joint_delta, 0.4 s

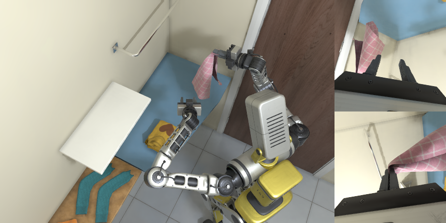R joints 86 12 -25 102 35 -97 -63, 535 -75 484, 90 35 -26, -24 -9 -97, 2. L joints 121 57 -99 125 71 -47 -130, 482 106 291, 73 -47 -50, 54 84 0, 51. Torso joints 326. Base. Camera -145 624 1554, 43 -27 -86, -53 -85 0

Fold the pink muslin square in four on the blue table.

R500500500500500499501499 L500499500499501499499500 B500500500
